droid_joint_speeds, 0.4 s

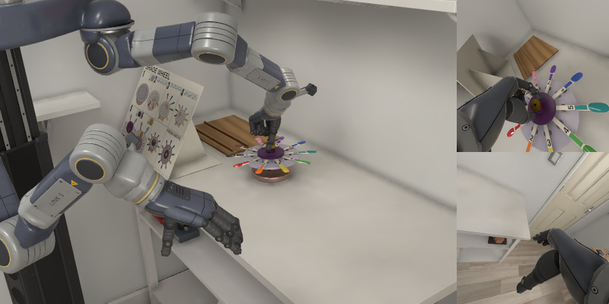R joints 2 42 -9 87 31 -92 -19, 568 -69 1009, 1 13 -99, 77 63 9, 96, tips 15 -12 123, 21 106 124, 4 106 125, -13 107 122, -28 104 102. L joints 10 96 126 78 30 53 -82, 301 558 900, 0 0 -100, 89 -46 0, 8, tips -1 -31 125, 32 -63 126, 7 -44 70, -10 -42 62, -22 -41 56. Torso joints 615. Base. Camera 1067 -600 1496, -57 71 -41, 80 60 -7

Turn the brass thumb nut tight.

[0.00, 0.00, 0.00, 0.00, 0.00, 0.00, 0.00, 0.00, 0.000, 0.000, 0.000, 0.000, 0.000, 0.000, 0.000, 0.000, 0.000, 0.000, 0.000, 0.000, 0.000, 0.000, 0.000, 0.00, 0.00, 0.00, 0.00, 0.00, 0.00, 0.00, 0.85, 0.039, -0.001, -0.001, -0.032, 0.002, 0.000, 0.000, 0.000, 0.000, 0.000, 0.000, 0.000, 0.000, 0.000, 0.000, 0.000, 0.000, 0.000, 0.000]
